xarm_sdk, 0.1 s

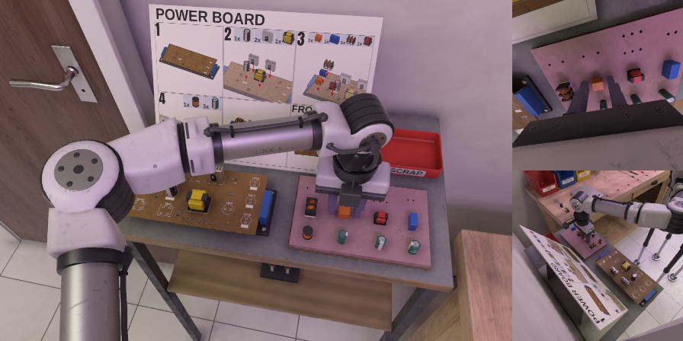R 766 -15 34, 0 0 -100, 31 -95 0, 34. Camera 376 -95 675, 49 33 -80, 49 -87 -6
arm.set_servo_cartesian([766.5, -14.8, 34.3, -180.0, 0.1, 18.1])
arm.set_gripper_position(263)

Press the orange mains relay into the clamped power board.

arm.set_servo_cartesian([766.5, -14.8, 29.1, -180.0, 0.1, 18.1])
arm.set_gripper_position(70)
